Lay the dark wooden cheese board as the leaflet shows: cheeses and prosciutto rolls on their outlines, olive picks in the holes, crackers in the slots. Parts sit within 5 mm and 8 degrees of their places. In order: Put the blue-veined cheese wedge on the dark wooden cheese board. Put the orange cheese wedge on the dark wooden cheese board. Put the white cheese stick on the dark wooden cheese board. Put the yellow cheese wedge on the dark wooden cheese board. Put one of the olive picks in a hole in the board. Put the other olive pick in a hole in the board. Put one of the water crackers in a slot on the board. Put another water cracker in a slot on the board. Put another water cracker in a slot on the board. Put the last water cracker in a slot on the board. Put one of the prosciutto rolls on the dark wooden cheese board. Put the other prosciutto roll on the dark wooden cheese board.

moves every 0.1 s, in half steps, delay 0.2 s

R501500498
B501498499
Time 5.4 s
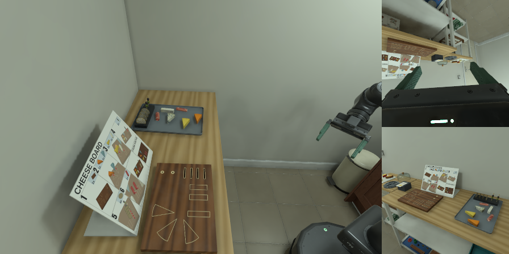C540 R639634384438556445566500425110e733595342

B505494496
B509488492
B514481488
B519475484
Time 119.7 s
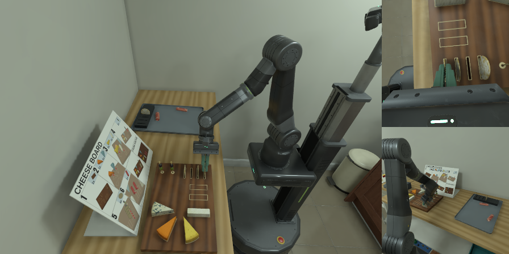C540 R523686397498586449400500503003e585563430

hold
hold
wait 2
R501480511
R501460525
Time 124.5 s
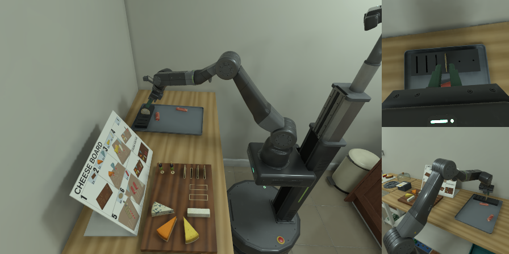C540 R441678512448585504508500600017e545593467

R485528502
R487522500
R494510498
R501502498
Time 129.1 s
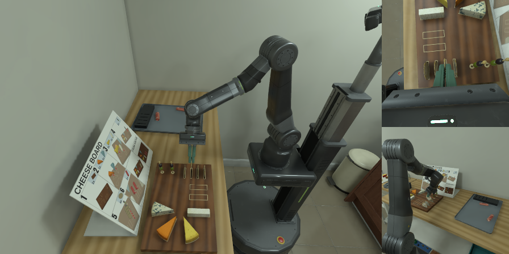C540 R508675398498586449400500503003e582564432

hold
hold
hold
hold
hold
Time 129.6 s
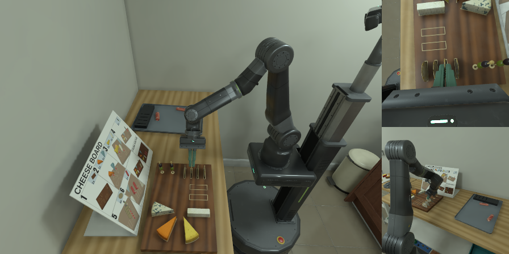C540 R508679398498586448400500503003e579566431

R501498502
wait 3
R501502496
R500504494
R501508496
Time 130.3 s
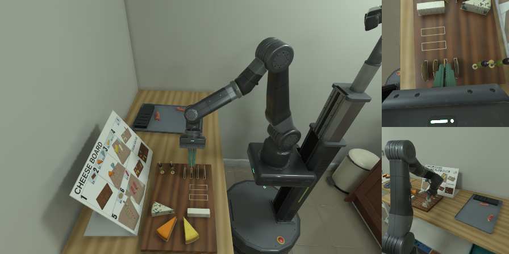C540 R508679398498586448400500503003e579566431

R502508499
R502508501
R502508501
R502510501
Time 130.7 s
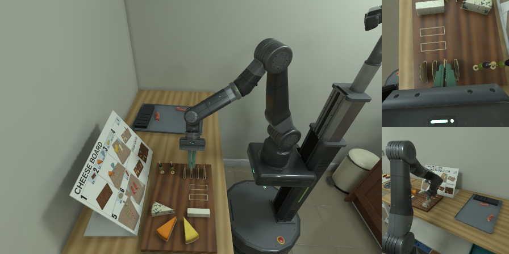C540 R508681397498586448400500503003e577566430

R502510501
hold
hold
hold
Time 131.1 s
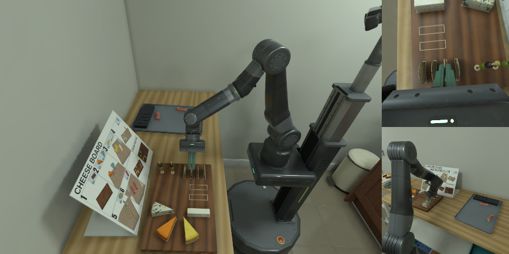C540 R508683397498586448400500503003e576567430

R502506501
R502514501
R502514501
R502508501500500500514
hold
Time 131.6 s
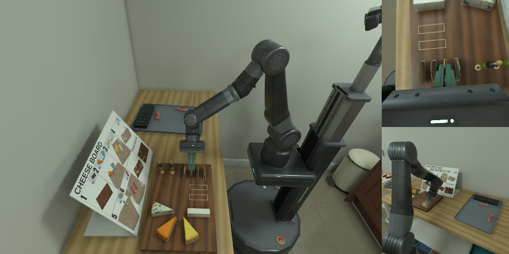C540 R508685397498586448400500503003e574568430

hold
hold
hold
hold
